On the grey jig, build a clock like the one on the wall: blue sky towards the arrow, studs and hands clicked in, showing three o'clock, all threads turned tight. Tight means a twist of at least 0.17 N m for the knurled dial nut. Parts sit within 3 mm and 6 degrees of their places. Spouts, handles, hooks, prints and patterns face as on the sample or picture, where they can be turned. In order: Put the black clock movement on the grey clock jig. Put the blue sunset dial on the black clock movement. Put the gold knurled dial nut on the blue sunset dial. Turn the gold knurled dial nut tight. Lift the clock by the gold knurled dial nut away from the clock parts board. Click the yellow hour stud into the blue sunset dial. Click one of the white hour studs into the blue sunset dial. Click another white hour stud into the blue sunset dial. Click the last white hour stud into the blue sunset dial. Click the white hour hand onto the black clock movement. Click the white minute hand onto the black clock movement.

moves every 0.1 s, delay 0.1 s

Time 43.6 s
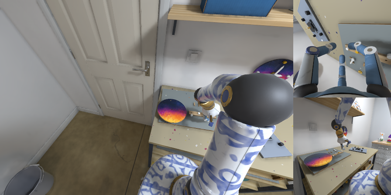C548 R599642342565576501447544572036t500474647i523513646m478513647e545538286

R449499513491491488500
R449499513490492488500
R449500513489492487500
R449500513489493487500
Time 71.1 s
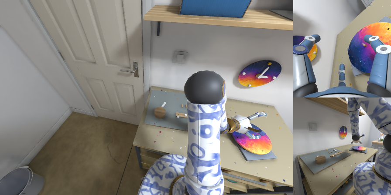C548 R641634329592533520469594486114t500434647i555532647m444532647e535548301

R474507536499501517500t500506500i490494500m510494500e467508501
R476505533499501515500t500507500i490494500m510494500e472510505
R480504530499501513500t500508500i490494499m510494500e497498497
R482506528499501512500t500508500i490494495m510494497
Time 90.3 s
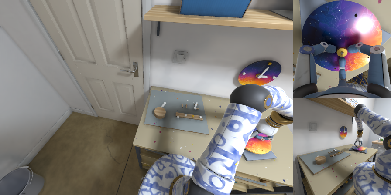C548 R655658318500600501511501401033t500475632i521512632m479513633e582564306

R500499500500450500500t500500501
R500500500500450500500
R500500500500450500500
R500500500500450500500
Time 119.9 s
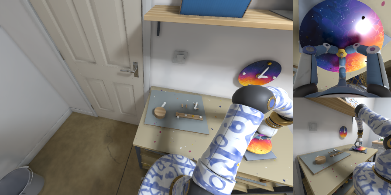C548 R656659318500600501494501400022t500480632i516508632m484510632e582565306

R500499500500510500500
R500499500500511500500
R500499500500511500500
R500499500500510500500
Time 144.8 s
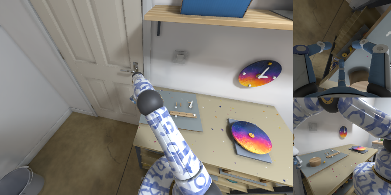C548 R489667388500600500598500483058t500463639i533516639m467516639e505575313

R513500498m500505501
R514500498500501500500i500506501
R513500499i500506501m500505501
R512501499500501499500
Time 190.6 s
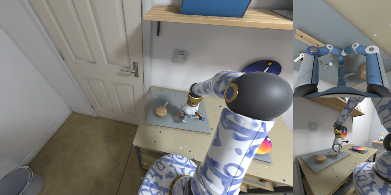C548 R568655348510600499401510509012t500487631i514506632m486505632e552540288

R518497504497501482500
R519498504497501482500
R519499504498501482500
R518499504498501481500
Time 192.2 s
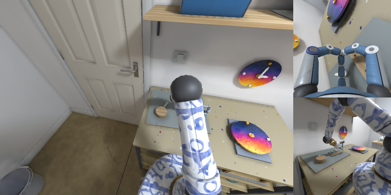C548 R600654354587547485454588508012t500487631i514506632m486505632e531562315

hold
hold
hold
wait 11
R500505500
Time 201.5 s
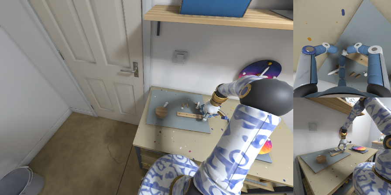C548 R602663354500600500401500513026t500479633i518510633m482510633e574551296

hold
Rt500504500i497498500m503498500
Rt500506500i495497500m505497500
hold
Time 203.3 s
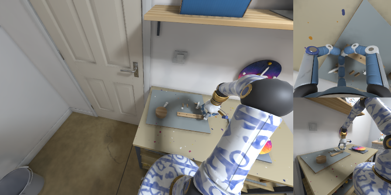C548 R602660354500600500401500513012t500487630i514506632m486506632e574550295

R500495500
R500496500
R500496500
hold
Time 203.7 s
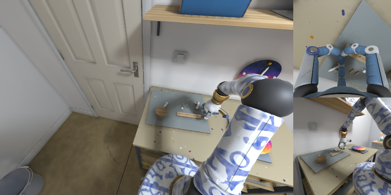C548 R602658354500600500401500513012t500487630i513505632m486505632e573549294

hold
hold
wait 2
R500490500500500499500
R500482500499500496500
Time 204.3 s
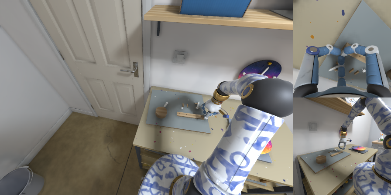C548 R602658354500600500401500513012t500487630i513505632m486505632e572548293

R498485500498500491500
R497491501497501486500
R497495500497501483500
R497497500497500482500
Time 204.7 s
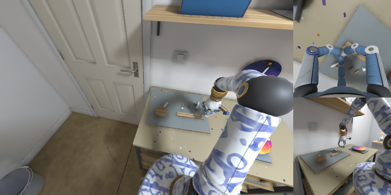C548 R602652354516599497402516514012t500487630i513505632m486505632e564545294

R497499500497500482500
R496500500497501482500
R496500500497501482500
R497500500497500482500e472506513
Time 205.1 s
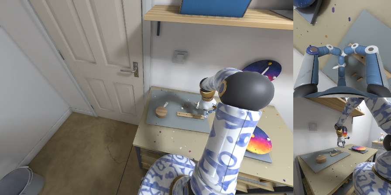C548 R601651353542591492410542513012t500487630i513505632m486505632e553546298

R497500501497500482500
R497500500497501482500
R497500500498501482500
R497500500498500482500
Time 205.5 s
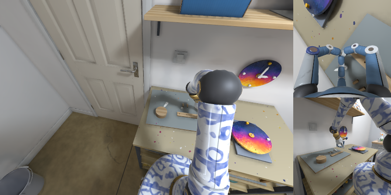C548 R600651354564576488425565512012t500487630i513505632m486505632e542550304

R497500500497500482500
R498501500497500482500
R498504500498500484500
R498508500498500487500
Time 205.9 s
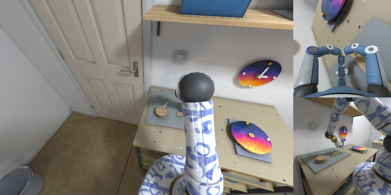C548 R600651354582556486445583509012t500487630i513505632m486505632e532558311

R499511500499500492500
R500512500
R501508499
hold
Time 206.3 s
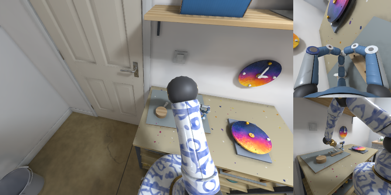C548 R600655354587547485454588508012t500487630i513505632m486505632e529563315

hold
hold
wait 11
R499505500
R499510501500501500500
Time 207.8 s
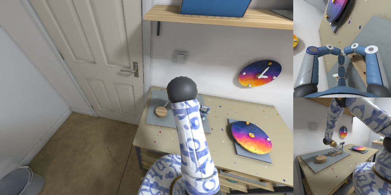C548 R600656354587547485454588508012t500487630i513505632m486505632e529563315

R499511502
R499509501
R499506500
R499505500
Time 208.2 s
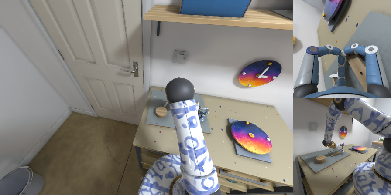C548 R599660354587547484454588508012t500487630i513505632m486505632e528567318

R499504500
R499503500
hold
R500501500
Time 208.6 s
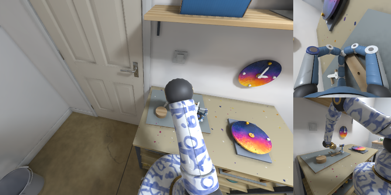C548 R599662354587547484454588508012t500487630i513505632m486505632e528567318

hold
hold
R499500500
hold
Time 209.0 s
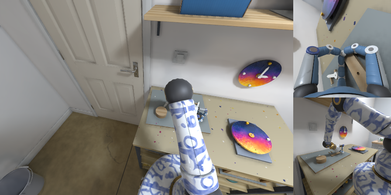C548 R599662354587547484454588508012t500487630i513505632m486505632e528568318

R498500500
Rm505500497
R498500501
R498501501
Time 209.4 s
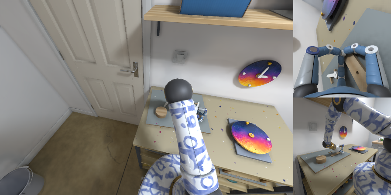C548 R598662354587547484454588508012t500487630i514505632m486505632e528568318

R498501500
R498500500
hold
hold
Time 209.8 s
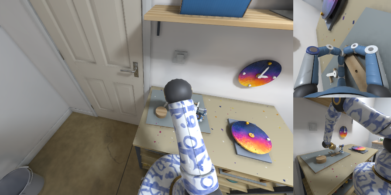C548 R597662354587547484454588508011t500487630i513505631m487505631e527568318

hold
Ri496501499m504501499
Rt500498501i499502500m501502500
Rt500495502i502504501m499504501
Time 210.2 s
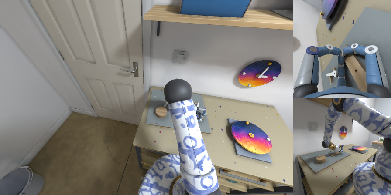C548 R597662354587547484454588508011t500487631i513505631m487505631e527568318

Rt500495502m498504501
Ri502504501m498505501
Ri502504502m498505502
Ri502504502m498505502
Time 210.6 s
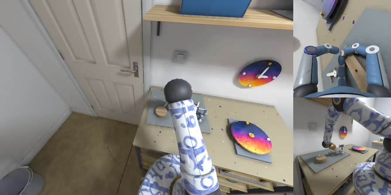C548 R597662354587547484454588508017t500482633i515507631m485507631e528568318

Ri502504502
Ri502505502m498505502
R500500500
R500498500m498506503
R500496500
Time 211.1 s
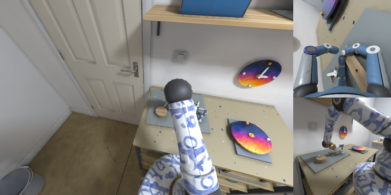C548 R597661354587547484453588508019t500482633i515509632m485508632e528567318

R500493500m498504502
R500489500i500499500
R501490500i499498499m500498499
R501495500i499498499m501497498
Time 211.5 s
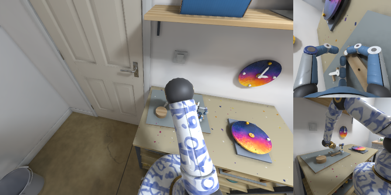C548 R597658354587547484454588508023t500482633i517511633m483513634e528565316

R500499500
Rm501498499
Ri500499500
R500495500
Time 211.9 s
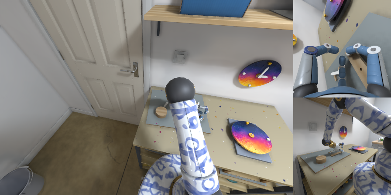C548 R597657354587547484454588508021t500482633i516510633m484509632e528565316

R500486500500500501500
R500483500501500506500
R500486500502500512500
R501491499503500516500
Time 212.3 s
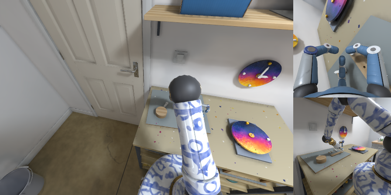C548 R597651354582555485445583510020t500482633i516509633m484509632e532557311

R501494499503500517500
R501496500503500518500
R501497500503500518500
R501497500503500518500
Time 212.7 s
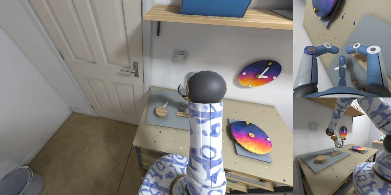C548 R597650354564576489426565513020t500482633i516509633m484509632e542549303

R501498500503500518500
R501498499503501518500
R501497499503501518500
R501497500503500518500
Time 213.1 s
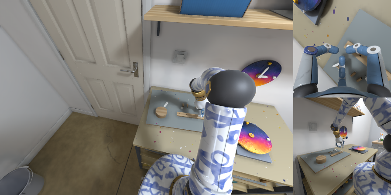C548 R597649354542591492411542516020t500482633i516509633m484509632e552545297

R501498500503500518500
R501499499504500518500
R502499499504500518500
R502500500503500516500
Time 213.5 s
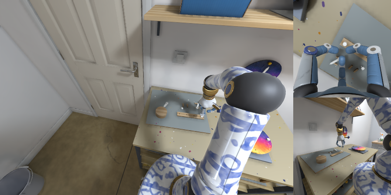C548 R596649354516599498403516517020t500482633i516509633m484509632e561544292

R501504500502500514500
R500508500502500511500
R500511499
R500510499500500502500
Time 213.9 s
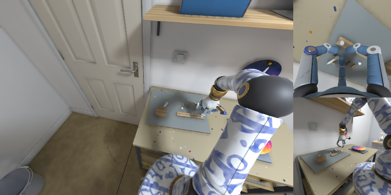C548 R596652354501600501402501518020t500482633i516509633m484509632e567546292

R500505500
hold
hold
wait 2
R500509500
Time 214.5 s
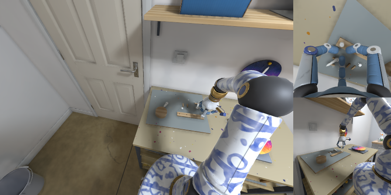C548 R596653354500600500402500517020t500482633i516509633m484509632e568546293

R500518500
R500520500
R500518500t500503500i497499500m502499500
R500512499t500505500i495498500m504498500
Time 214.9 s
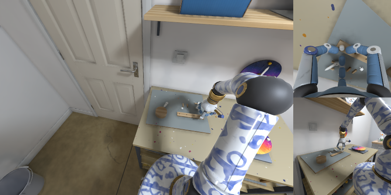C548 R596661354500600500402500517020t500482633i516509633m484509632e570549296

R500506500t500505500i495498500m504498500
R500503500t500505500i496497500m504498500
R500501500t500499500i500499500m500499500
Rt500506495i491494492m509495493
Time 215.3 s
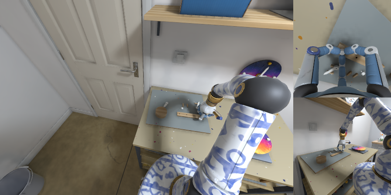C548 R596663354500600500402500517011t500487633i512507633m488507633e570550297

Rt500513490i482490484m518490485
Rt500518486i477487477m523487478
Ri477487478
R500499500
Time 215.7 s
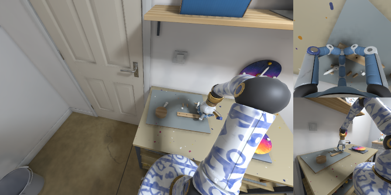C548 R596663354500600500402500517009t500488632i511506632m488507632e570550297

R500493500
R502486498
R513481490
R525480482
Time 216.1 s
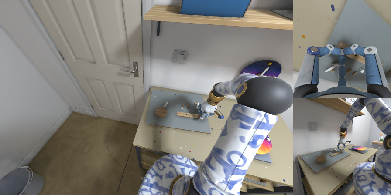C548 R599658352500600500402500517009t500488632i511506632m488507632e570547293

R533484475
R538487472
R540489470
R540490469
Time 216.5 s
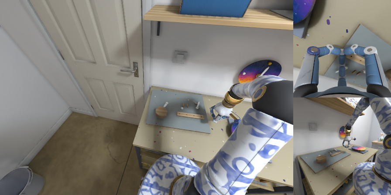C548 R615652340500600501402500517009t500488632i511506632m488507632e575545286

R540491470
R539492471
R535496475e510501494
R528501479
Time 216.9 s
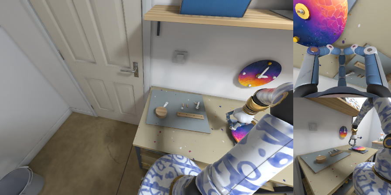C548 R631649328500600501402500517009t500488632i511506632m488507632e580545281

R516506488
R505509495
R500507500
hold
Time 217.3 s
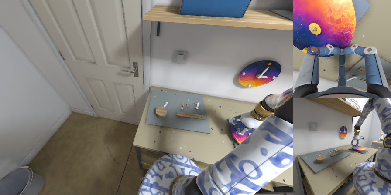C548 R636652324500600500402500517009t500488632i511506632m488507632e583546281

R500500500
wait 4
R500501500
R500503500
R500505500
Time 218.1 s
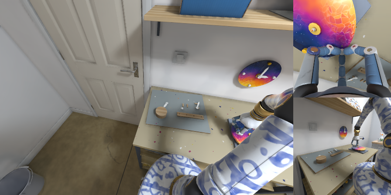C548 R636652324500600500402500517009t500488632i511506632m488507632e583547281

R500506500
R500505500
R500505500
R500505500
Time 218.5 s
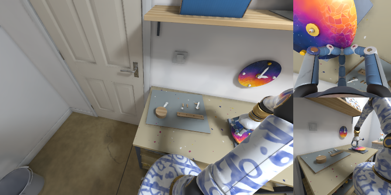C548 R636655324500600500402500517009t500488632i511506632m488506632e584547282

R500504500
R500503500
R500502500
R500502500
